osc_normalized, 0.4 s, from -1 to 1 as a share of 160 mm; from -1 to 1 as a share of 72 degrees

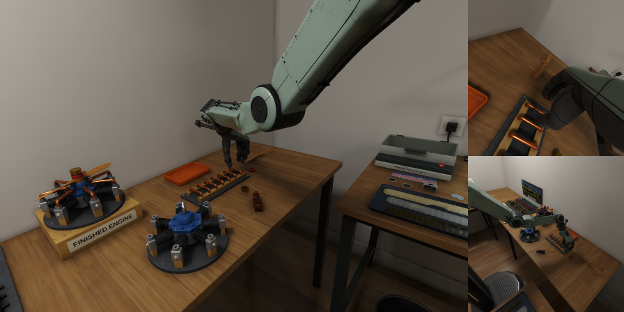R 679 -314 72, 0 1 -100, 0 -100 -1, 47, tips 20 23 149, 31 89 150, 8 89 150, -13 48 79. Base. Camera 52 380 475, 62 -68 -38, -75 -66 -5

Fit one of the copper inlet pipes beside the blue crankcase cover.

[-0.002, -0.003, -0.013, 0.000, 0.000, 0.000, 0.19, 0.000, 0.000, 0.000, 0.000, 0.000, 0.000, 0.000, 0.000, 0.000, 0.000, 0.000, 0.000, 0.000, 0.000, 0.000]
